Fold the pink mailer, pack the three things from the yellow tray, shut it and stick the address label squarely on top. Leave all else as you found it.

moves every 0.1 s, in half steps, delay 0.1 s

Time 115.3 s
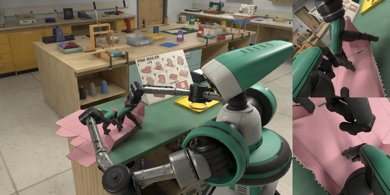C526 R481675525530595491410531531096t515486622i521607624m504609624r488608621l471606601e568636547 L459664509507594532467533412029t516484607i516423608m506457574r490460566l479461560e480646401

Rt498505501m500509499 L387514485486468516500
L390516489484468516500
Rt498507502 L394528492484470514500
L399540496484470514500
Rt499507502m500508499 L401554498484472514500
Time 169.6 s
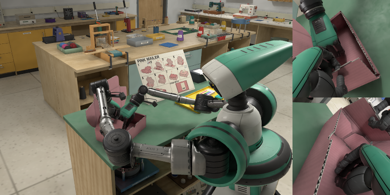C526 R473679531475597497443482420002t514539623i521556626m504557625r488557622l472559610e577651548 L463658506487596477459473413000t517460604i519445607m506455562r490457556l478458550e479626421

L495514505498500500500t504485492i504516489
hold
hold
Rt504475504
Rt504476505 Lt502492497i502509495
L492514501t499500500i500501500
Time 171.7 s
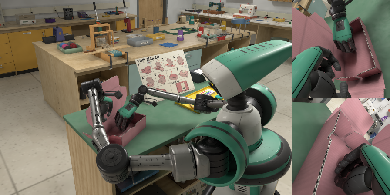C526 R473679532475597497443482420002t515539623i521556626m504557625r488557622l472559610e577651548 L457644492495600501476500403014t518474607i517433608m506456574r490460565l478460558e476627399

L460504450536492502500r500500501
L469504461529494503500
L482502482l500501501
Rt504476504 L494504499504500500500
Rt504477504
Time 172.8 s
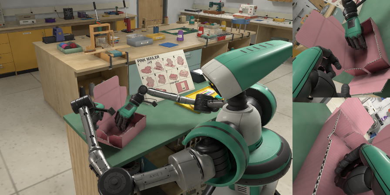C526 R473679531475597497443482420003t514539623i521556626m504557625r488557622l472559610e577651548 L451644483493597523480522404036t518485619i516416623m505453596r490462581l480463567e480633380

Rt504479504 Lt500526504i505479502m499442529r495435542l492441540
Lt498514499r499449520l492438517
Lt498506499i502498500m500480501r501473501l497461498
Lr501488497l500485493
Rt504480504 Ll500493496
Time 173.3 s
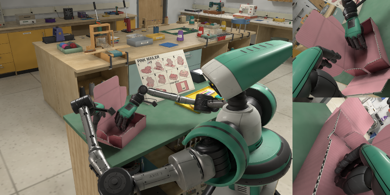C526 R473679532475597497443482420002t515539623i521556626m504557625r488557622l472559610e577651548 L451644483493597523480522404096t515512623i521396625m504394626r487399623l472400605e480633380

Lt500499500i500501500m500501499r500497499l500497498
L494506501502500500500t500498501m500502500l500500501
L491510493504500500500t500495501i500501500m500501500l500500501e504498483
L491514489506502499500t500495501m500501500r500503500l500503502
Rt504480505 L490514487506502501500t500491502i500498499m500502500r500505500l500504502
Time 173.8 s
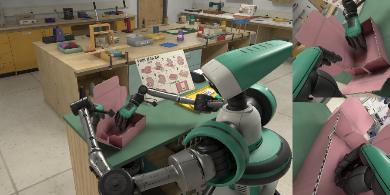C526 R473679532475597497442482420002t515539623i521556626m504557625r488557622l472559610e577651548 L450645482493596526480524405094t515507624i521402627m504396625r487397622l472398603e481633378

L490514487506502499500t500497500i500498499m500504500r500503500l500501500
L490514487506500499500t500497500i500498499m500505500r500505500l500502501
L491516489506500499500t500498499m500505500r500505500l500499500
L491516489506500499500t500496500i500498498m500505500l500505503
Rt504479503 L488514487506502499500t500496500i500503498m500505500r500505500l500506503
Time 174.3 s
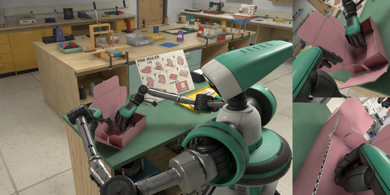C526 R473679532475597497442482420001t515540624i521556626m504557625r488557622l472559610e577651548 L449648478493595531479529407083t515501624i521405627m504402625r487404622l472401605e483634373

Rt504478503 L488514487506502499500t500496500m500505500r500505500l500504502
Rt503478503 L488516487506502499500t500496500i500491498m500505500r500505500l500504502
L491516489506502499500t500495500m500505500r500505500l501504502
Rt503478504 L490514487506500499500t500495500m500505500r500504500
Rt503477504 L491514489506500499500t500495500m500505500r500505500l500504501
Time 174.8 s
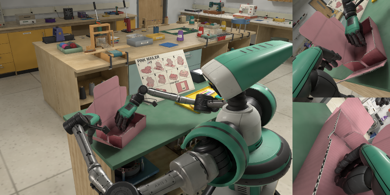C526 R473679532475597497442482420002t515540623i521556626m504557625r488557622l472559610e577651548 L447651474493593537478535409076t515495624i521398625m504410625r487412622l473410609e486636368

L490516487506502499500t500496500m500505500r500504500l500504500
L491514489508502499500t500496500m500505500r500505500
Rt503477504 L491514489506500499500t500496500m500505500r500504500l499500499
L491514489506500499500t500496500m500505500r500505500l499499499
Rt503477504 L490514487506502499500t500496500m500505500r500505500l499503498
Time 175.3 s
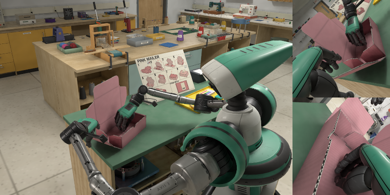C526 R473679532475597497443482420002t514539623i521556626m504557625r488557622l472559610e577651548 L446653471494590543477540411066t515489624i521398625m504418625r488418622l473418611e488636364

Rt503476504 L490516487506502499500t500496500m500505500r500505500l499503498
L490516487506502499500m500505500r500505500l499491498
L491516489506500499500t500497500m500505500r500505500
L491514489506500499500t500497500m500505500r500504500
L491514489506502499500t500497500m500504500r500503500
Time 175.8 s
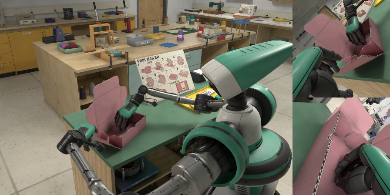C526 R473679532475597497443482420002t514539623i521556626m504557625r488557622l472559610e577651548 L444656467494587548477546414057t515484624i521398625m504425625r488426622l472411609e490637361

L493510493504502500500t500497500
Lt500497500
Lt500497500
Rt503477504 L496504504t500497500
Lt500495499i500502501m500502500r500490500
Lt500501500i500499500m499500500r500499500l501500500
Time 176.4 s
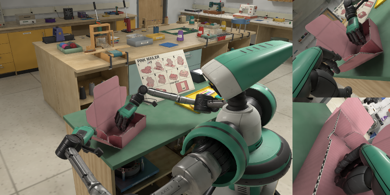C526 R473679531475597497443482420002t514539623i521556626m504557625r488557622l472559610e577651548 L444658465495586550476547415050t515478624i521398626m504428625r488426622l472411609e491637360

Lt499500500i500505500r500502500l500505500
Li500509499m500499500r500505500l500510500
Ll500510500
Rt503478504 Li501504498l500509499
L499510508504502500500t500497500i501506499m500503500r500504500l500504500
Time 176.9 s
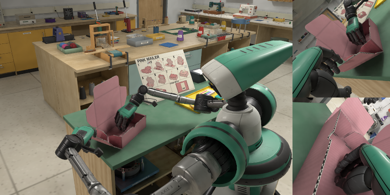C526 R473679531475597497443482420002t514539623i521556626m504557625r488557622l472559610e577651548 L444658465495587550476547415045t515479624i521409625m504428625r488427622l473423609e491637360

L502530516512504497500i500511500l500504500
L505546526517506494500i500513500m500504500r500504500l500505500
L508542533517508494500t500497500i500513500l500504500e498530516
L511524539514508496500i500512500l500504500
L513500543508506499500t501500500i500505500
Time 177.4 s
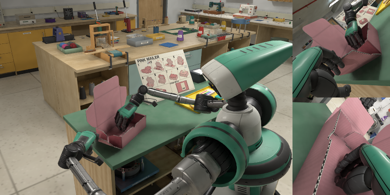C526 R473679531475597497442482420002t514539623i521556626m504557625r488557622l472559610e577651548 L446664471500580560473558423030t515475624i521426625m504432625r488432622l473429609e491643363

L515482545502504500500t501491498i500502499m500503499l500501500
Rt503479504 L514466549500504500500t502481495i500505499m500505499
L514462549t502479494i500507498m500506498
L514468551500504500500t501487496i500506499m500503499
L516476552500504502500t500496499
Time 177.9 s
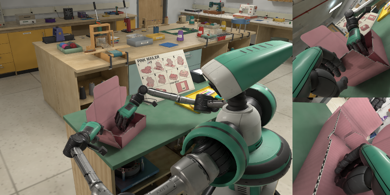C526 R473679531475597497443483420002t514539623i521556626m504557625r488557622l472559610e577651548 L451657482502579561471559425003t517455619i521435623m504438623r488432622l473430609e487644370

L517486558500506502500t499507503i500499501m500498501
L519492562500506502500t498517505i500496502m500494502r500499500l500498500e485502542
L517498562500506500500t498520505i500495502m500493502e485502544
L517498556500506502500t499515503i500496501m500493501r500498500l500497500
L511504545500506502500t500509501i500496500m500495500r500497500l500497500
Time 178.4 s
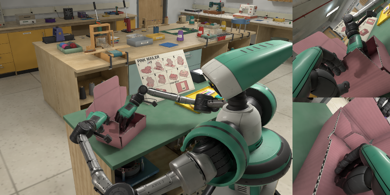C526 R473679531475597497442482420002t514539623i521556626m504557625r488557622l472559610e577651548 L456654496504579561466559427027t515473624i521432625m504431625r488431622l472428609e483645380

Rt504480504 L506508536502508500500i500496500m500498500r500498500l500498500
L501512528504508500500t500505500i500493501m500496500r500496500l500496500
L499516524504506500500i500493501m500498500l500497500
L499522522504504500500t500506500i500489501m500495500r500494500l500495500
L498526520502504500500t500503500i500492500m500498500r500497500l500498500
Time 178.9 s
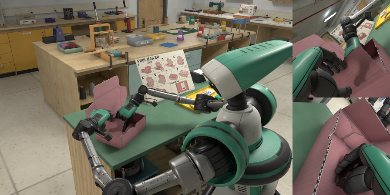C526 R473679532475597497442483420002t514539623i521556626m504557625r488557622l472559610e577651548 L457656502508577563461561431039t515480625i521426626m504426625r488425622l472423609e483648387

L498528516t500506500i500488500m500494500r500494500l500494500
L498528514496502502500t500503500i500493500m500497500r500498500l500497500
L497530512491500505500t500507500i500490499m500493500r500494500l500494500
L497528512487500506500t500503500i500495500m500497500r500497500l500497500
L495526511485498508500t500503500i500496500m500497500r500497500l500497500
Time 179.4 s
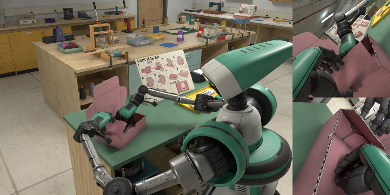C526 R473679532475597497442483420002t514539623i521556626m504557625r488557622l472559610e577651548 L457662505507579561459558430055t515487625i521414625m504419625r487419622l472417610e483650389

L497522510485500508500t500498500i500504500m500502500r500502500l500502500
Rt504481504 L499518510487500508500i500505500
L499516510487500506500t500495500i500510500m500505500r500505500l500504500
L499512508487498506500t500497500i500502501m500501500r500503500
L499510506491498505500t501487498i500506500m500504499r500503500l500503500e494484501
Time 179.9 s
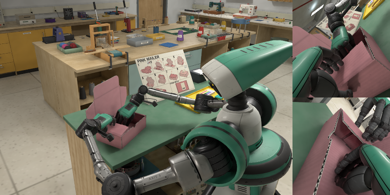C526 R473679532475597497442482420001t514540623i521556626m504557625r488557622l472559610e577651548 L458666506502586550456546423050t515484625i521417625m504421625r487422622l472419610e481647392

L498506504494500503500t502477495i500512499m500507498
Lt502473493i500515498m500509498r500502500l500503500
Lt502484496i500509499m500504499
Rt505480504 Lt501493499i500502500m500502501r500505500l500505500
Lt500499500i500498500m500499501
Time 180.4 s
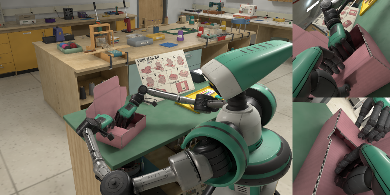C526 R473679532475597497442483420002t515539623i521556626m504557625r488557622l472559610e577651548 L457667505500588548455543422032t515474623i521426625m504429624r488424622l472423609e481645392

Rt504481504 L501502508498500502500t500499500i500499500r500502500l500501500
L501508508493500505500i501500500m500500499r500497500l500497500
L501514508485500508500t500500501i500500501m500499501r500503500l501503500
L501518510477500511500t501495499i500503500m500501500
L501520510473500513500
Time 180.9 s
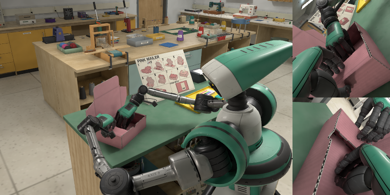C526 R473679532475597497442483420002t514540623i521556626m504557625r488557622l472559610e577651548 L458669506496591540453534418036t515477624i521425625m504428625r488429622l473427610e480643393

L499522508472500515500t501493499m500502500
L499524506474500515500
L496526504477500513500t501495500
L496524502484498516500t501497500m500502500
L496522500495498523500
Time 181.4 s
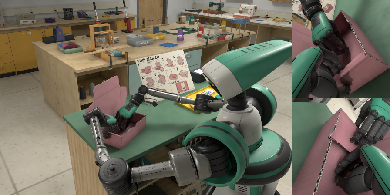C526 R473679532475597497442482420001t514540623i521556626m504557625r488557622l472559610e577651548 L457673505483596522451511414030t515473624i521427625m504429625r488431622l473429610e478639398

L496518498508496531500t501497499i500502500m500503499r500502500l500502500
L494516497514496535500i500503500
Rt505480505 L494514497516496536500t500497500m500503500e505500455
L494512499516498536500t499499500
L496514498516498536500t500498500m500501501
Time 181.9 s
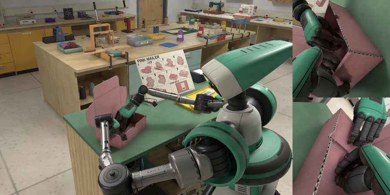C526 R473679532475597497442482420001t515541623i521556626m504557625r488557622l472559610e577651548 L456675505458586529451506413026t516470623i521427625m504431624r488433622l473430610e479639391

Rt505479504 L496514496514498535500t500496499i500504500m500502500r500501500l500501500
Rt504478504 L494514497512498533500t500495499
Rt504478503 L492514497510500533500t500495499i500505500m500503500r500502500l500502500
Rt504477503 L492512497507500527500t500495499i500506499m500503499
L492508499504500516500t501494499i500507499m500504499r500502500l500502500
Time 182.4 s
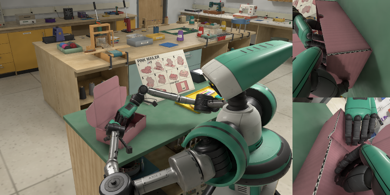C526 R473679532475597497443482420001t514541624i521556626m504557625r488557622l472559610e577651548 L456676504436566538450502413020t515466622i521428625m504432625r488434622l473432610e481641383

Rt504477504 Lt501494499i500508499m500505499
Rt504476504 Lt501493498i500509498
Lt501492498i500510498m500506499r500501500l500502500
L492508499t501491497i499511498r500501500
Rt504476504 L492512499t501490496m501506498
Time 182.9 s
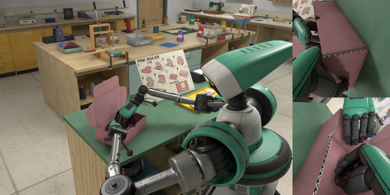C526 R473679532475597497443482420002t514540623i521556626m504557625r488557622l472559610e577651548 L456676504433563539450501413017t516464623i521430625m504433625r488436622l473435610e482642382

L494518499t501489496i499511498
Rt504476504 L494518499t501488496m501506498
L494516499t502487495i500512497
Rt504476504 L494508499t503486495i501513497m500507498
L494502499t503485495
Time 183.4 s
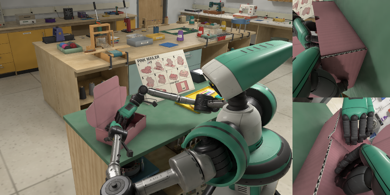C526 R473679532475597497443482420002t514539623i521556626m504557625r488557622l472559610e577651548 L456676504433562540450501413017t515463622i520430625m504433625r488436622l473435610e482642382

L494496499t503484494i500514497m500508497
Rt504477505 L494492499t502483493
Lt502482493i500515496
Rt504478505 L494492501t502480491i500518495m501510496r500502500l500502500
Lt501479491m501511496
